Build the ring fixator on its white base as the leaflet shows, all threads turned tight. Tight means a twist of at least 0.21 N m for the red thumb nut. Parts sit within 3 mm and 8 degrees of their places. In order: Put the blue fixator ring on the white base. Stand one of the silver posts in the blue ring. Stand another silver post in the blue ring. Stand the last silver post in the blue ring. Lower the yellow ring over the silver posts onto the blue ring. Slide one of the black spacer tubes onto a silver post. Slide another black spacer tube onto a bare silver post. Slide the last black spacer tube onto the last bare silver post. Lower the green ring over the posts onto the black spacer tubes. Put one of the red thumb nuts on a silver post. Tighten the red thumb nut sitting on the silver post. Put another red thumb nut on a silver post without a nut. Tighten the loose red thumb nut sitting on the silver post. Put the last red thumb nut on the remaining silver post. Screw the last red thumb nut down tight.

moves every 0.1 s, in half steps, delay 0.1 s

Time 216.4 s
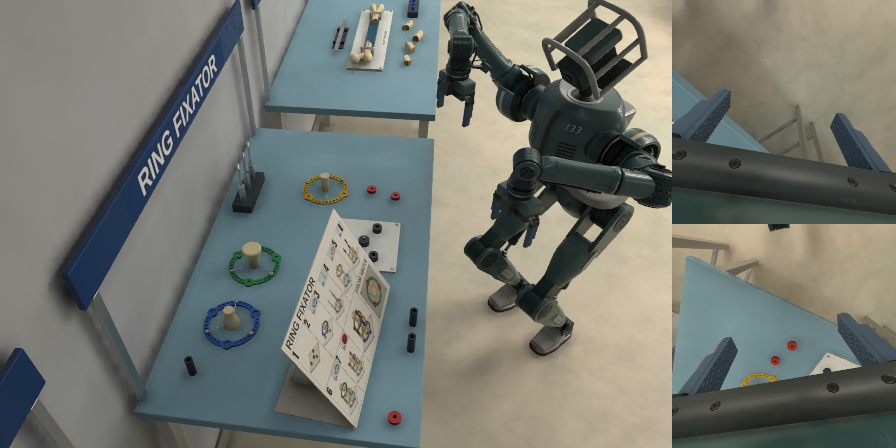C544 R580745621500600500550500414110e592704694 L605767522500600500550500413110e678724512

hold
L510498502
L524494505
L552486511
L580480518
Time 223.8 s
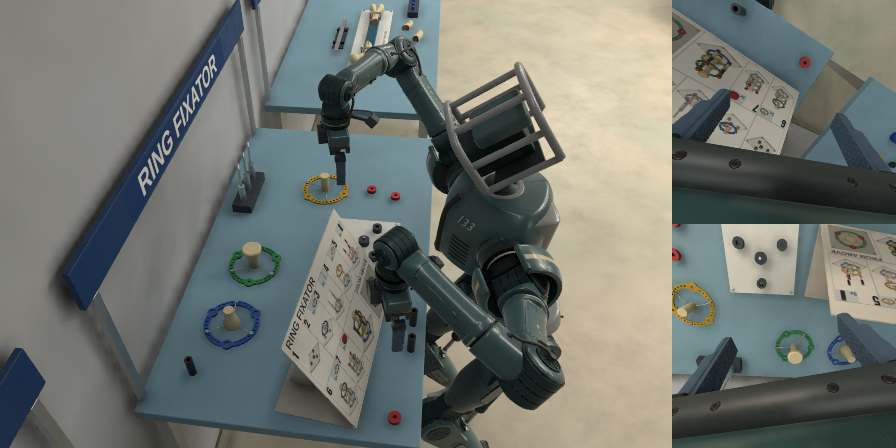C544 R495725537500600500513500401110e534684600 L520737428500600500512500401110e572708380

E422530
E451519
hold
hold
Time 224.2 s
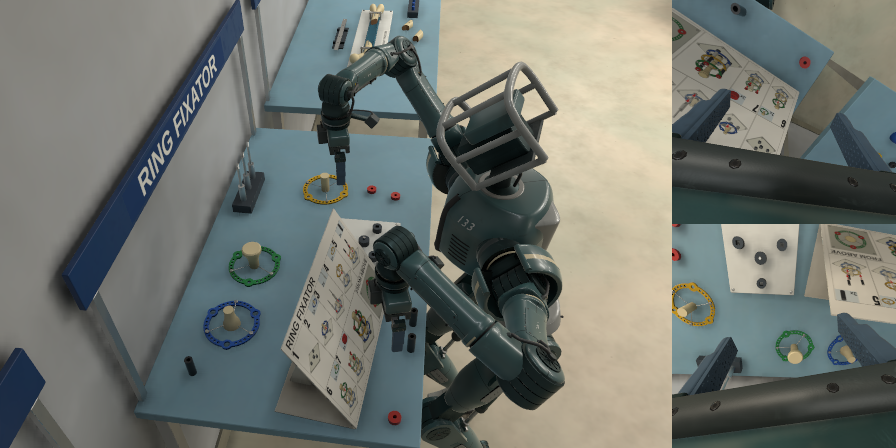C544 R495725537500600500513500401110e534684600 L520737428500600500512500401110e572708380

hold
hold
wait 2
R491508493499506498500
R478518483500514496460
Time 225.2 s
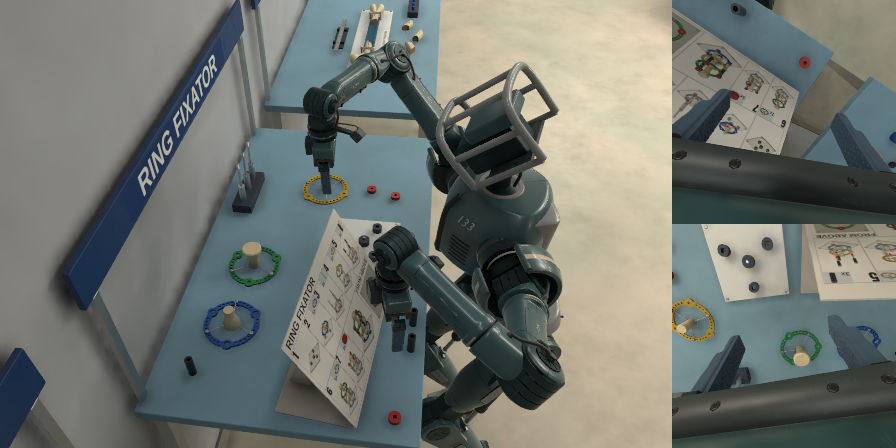C544 R486733529508600498484500401082e525685589 L520737428500600500512500401110e572708380

R433558444494568485468e450524439
R430558443492568486500e451532445
R429558441488566488500e450544454
R429558441486566488500e451554462
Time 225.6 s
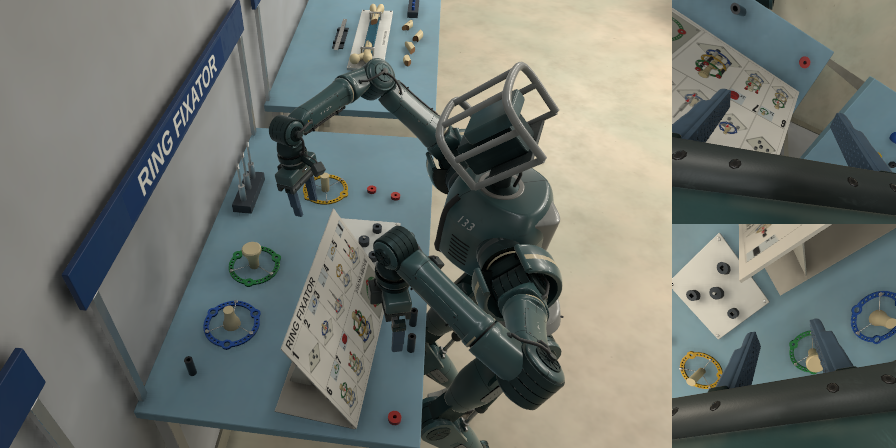C544 R471745517516598488439501421047e514692576 L520737428500600500512500401110e572708380

R428558442485568489500
R426556442484568492500
R425556440482568494500
R423556441483568496500
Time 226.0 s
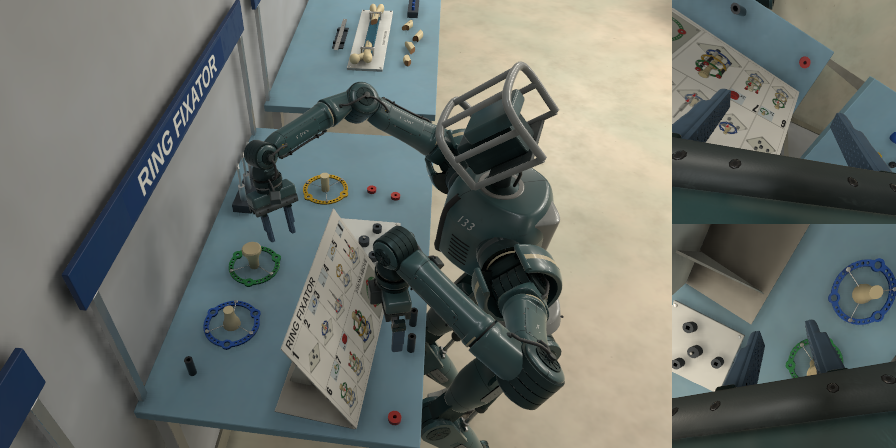C544 R456758505514594470409500459046e506703568 L520737428500600500512500401110e572708380

R421556442482568499500e475552472
R421556442481568501500
R420558445479568502500
R421560447481568506500
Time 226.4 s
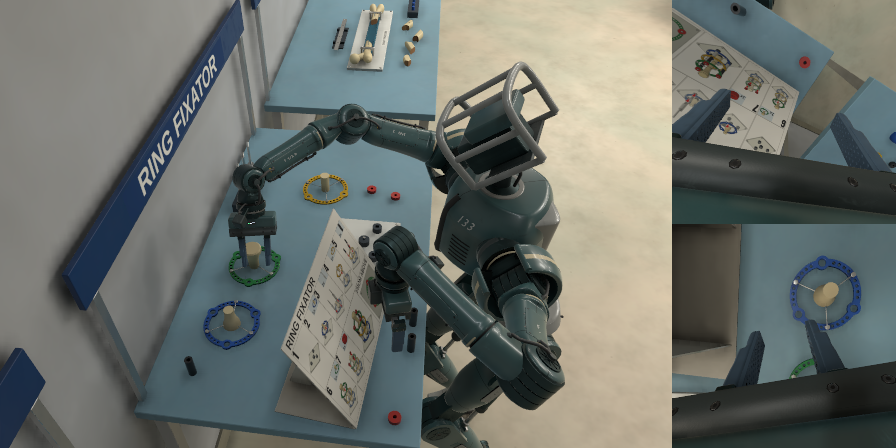C544 R440770492497589456400500508046e501714560 L520737428500600500512500401110e572708380

R428562452483566507500e489542463
R435560460484560509500e491542469
R457550475488546507500e496532484
R476534489492530506500e496520495
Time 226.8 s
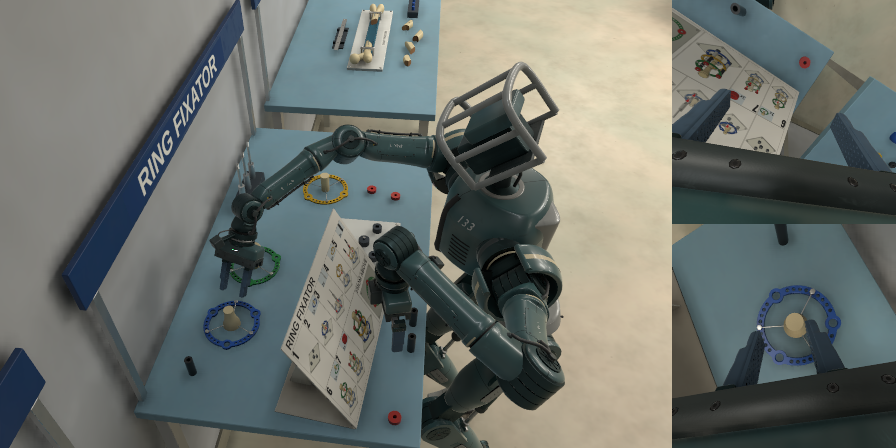C544 R426783483472584453414500551046e500723554 L520737428500600500512500401110e572708380

R491516495e498510501
R497504499499504503500
hold
hold
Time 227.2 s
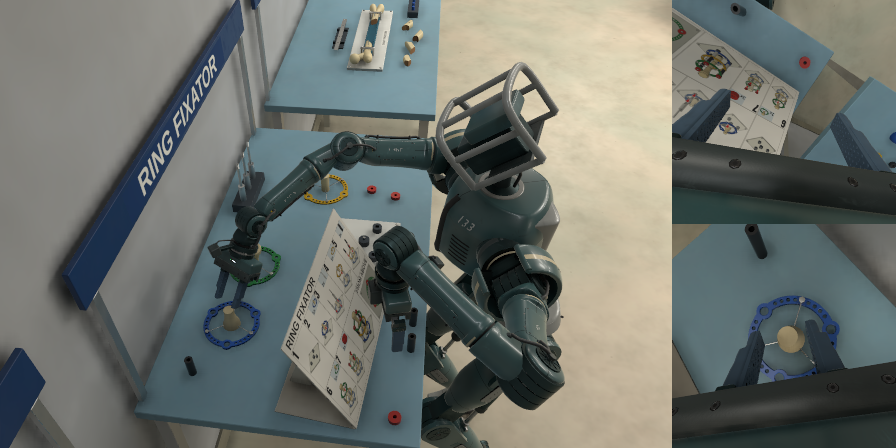C544 R424786482466582453419500559046e499724554 L520737428500600500512500401110e572708380

R497510497
R495524493
R495544493502500499500
R496552495502500499491
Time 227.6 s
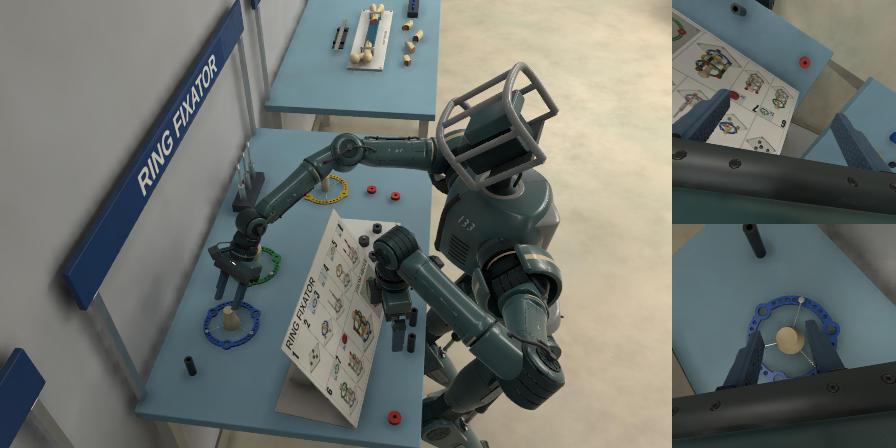C544 R423790481466582454419500559046e499727552 L520737428500600500512500401110e572708380

R498546496
R499528498
R498512501
R500504500
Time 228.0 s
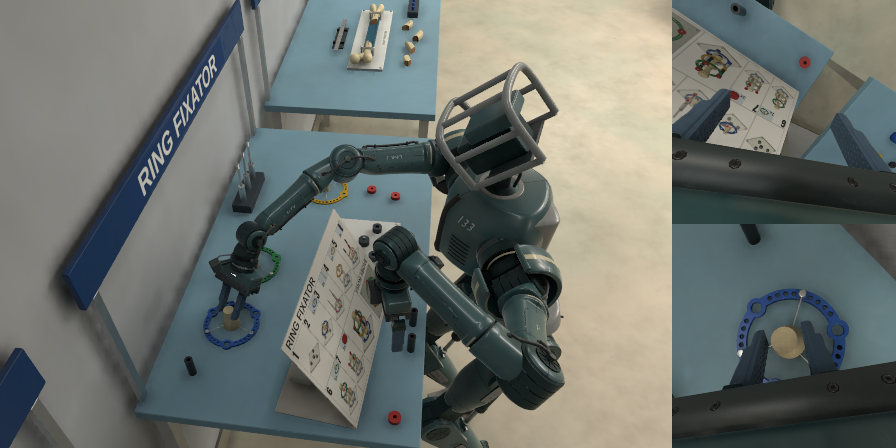C544 R423798481466582454419500559037e499732550 L520737428500600500512500401110e572708380

hold
R502500499500500500463
R500500500
hold
